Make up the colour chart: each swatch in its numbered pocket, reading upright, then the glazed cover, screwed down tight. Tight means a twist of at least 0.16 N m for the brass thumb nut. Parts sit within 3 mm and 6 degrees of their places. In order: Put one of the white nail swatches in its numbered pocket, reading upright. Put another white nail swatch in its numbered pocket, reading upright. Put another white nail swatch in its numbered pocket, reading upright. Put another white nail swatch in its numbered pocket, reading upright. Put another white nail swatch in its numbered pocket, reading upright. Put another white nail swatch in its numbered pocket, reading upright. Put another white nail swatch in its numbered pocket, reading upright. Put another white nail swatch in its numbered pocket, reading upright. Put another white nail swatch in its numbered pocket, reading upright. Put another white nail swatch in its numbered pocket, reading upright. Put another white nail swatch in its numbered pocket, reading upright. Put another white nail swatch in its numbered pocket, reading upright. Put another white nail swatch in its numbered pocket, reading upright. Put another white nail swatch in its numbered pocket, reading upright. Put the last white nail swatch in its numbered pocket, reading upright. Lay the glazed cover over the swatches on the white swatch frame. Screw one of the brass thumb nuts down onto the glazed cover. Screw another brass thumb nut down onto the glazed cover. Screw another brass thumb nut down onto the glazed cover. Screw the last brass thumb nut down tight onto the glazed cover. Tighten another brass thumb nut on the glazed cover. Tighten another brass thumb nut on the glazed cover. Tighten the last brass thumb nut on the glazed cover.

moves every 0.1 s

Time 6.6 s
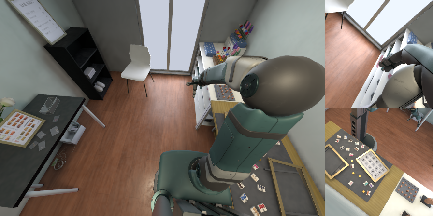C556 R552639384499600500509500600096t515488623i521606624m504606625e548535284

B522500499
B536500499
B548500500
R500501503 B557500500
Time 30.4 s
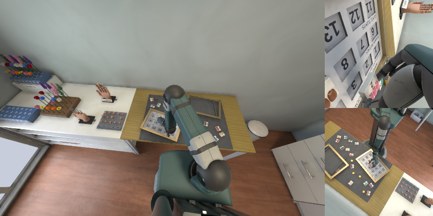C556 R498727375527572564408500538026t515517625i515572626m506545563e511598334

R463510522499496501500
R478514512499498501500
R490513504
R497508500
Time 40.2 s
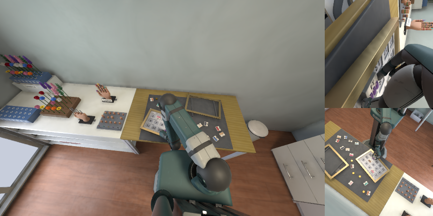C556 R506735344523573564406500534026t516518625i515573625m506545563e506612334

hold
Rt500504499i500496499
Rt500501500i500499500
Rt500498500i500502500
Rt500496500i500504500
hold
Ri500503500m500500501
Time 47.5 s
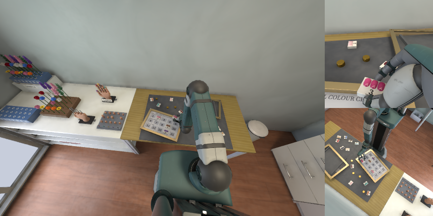C556 R525723375448578535555499583018t516524625i515569626m507545563e537596341

R434512508496480494500
R447521506497484495500
R467524503498491497500
R485519501499496499500
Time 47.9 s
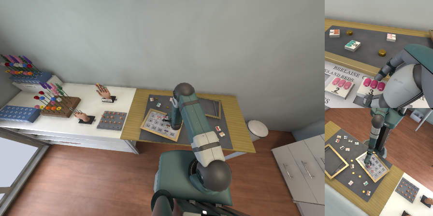C556 R504730377448583520535500594018t516524625i515569626m507545563e523600339

R496511500
hold
hold
hold
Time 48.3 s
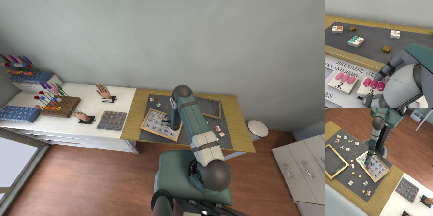C556 R502733377448583519534500594018t516524625i515569626m507545563e522602339

R501502498501503503500
R502504497503505506500
R502505497502504505500
R501503499
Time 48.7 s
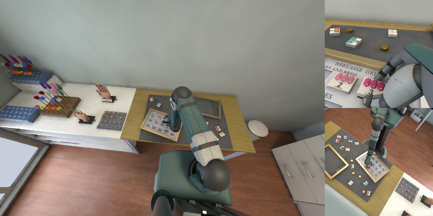C556 R503734376444580523538500592018t516524625i515569626m507545563e522606340

R500502500
hold
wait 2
Rt500504499i500496499
Rt500499500i500499500
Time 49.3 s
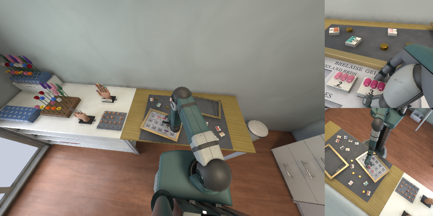C556 R503734376444580523539500592018t516524625i515569626m507545563e522606340

Rt500498500i500502500
Rt500496500i500504500
Ri500504500
Rm500500501
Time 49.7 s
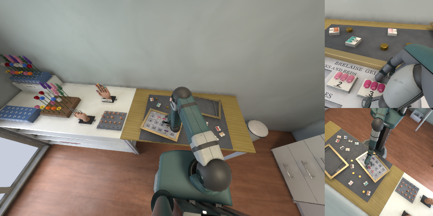C556 R503734376444580523539500592023t515521625i515572626m507545563e522606340

Rm500499505
Rm500498507
Rm500498508
Rt500501500m500500506
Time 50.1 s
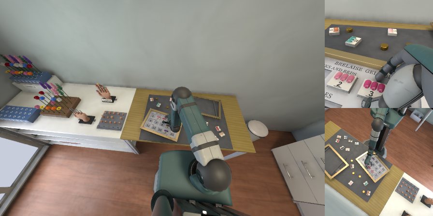C556 R503734376444580523539500592023t515520625i515573626m507543571e522606340

R500499500m500501504
R500496500
R500494500m500500502
R500492500
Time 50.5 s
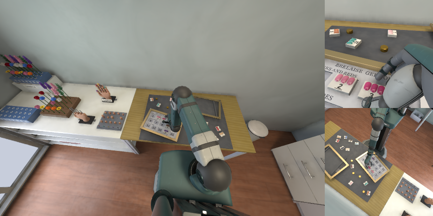C556 R503733376444580523539500592023t515521625i515574626m507543574e523605340

R500494499
hold
R500499500
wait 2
R502492499501500499500t500493500i500506500
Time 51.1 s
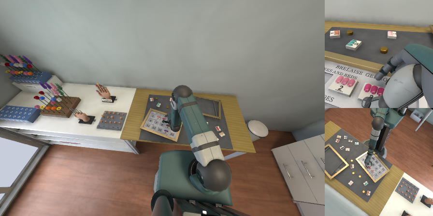C556 R503731376444580523539500592023t515521625i515574626m507543574e523603339

R507485498501499497500
R520483494503497492500
R535487490505495485500
R550493485506493479500
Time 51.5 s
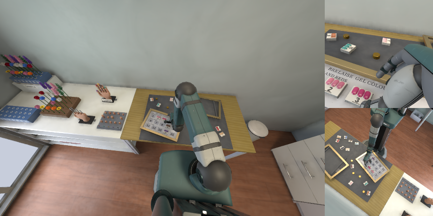C556 R511726374452585524534492594032t515514625i515579626m507543574e527597340

R560497480506492473500
R564499476505491471500
R565499474504491470500
R564500472503492469500
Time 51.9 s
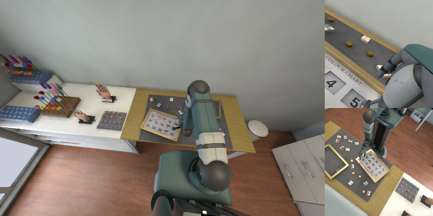C556 R537725365485595528516475595033t515514625i515579626m507543574e543597341

R562500471501492469500
R561501469499493469500
R560501468497494468500
R559502467495494468500
